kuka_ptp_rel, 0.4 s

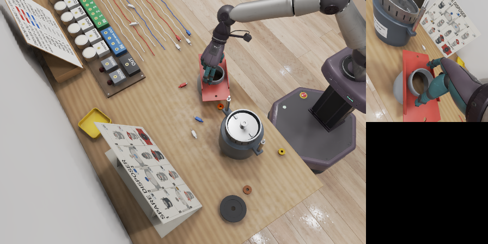R joints 38 43 -6 70 45 62 -91, 572 -306 124, 0 0 -100, 88 48 0, 96, tips 15 -12 123, 24 105 124, 6 106 125, -10 40 66, -21 39 59. Torso joints 595. Base. Camera 1023 260 1207, -18 -37 -91, -85 53 -5

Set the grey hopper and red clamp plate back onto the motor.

PTP_REL {A1 0.23, A2 0.88, A3 0.46, A4 0.71, A5 0.39, A6 -1.30, A7 -1.12}
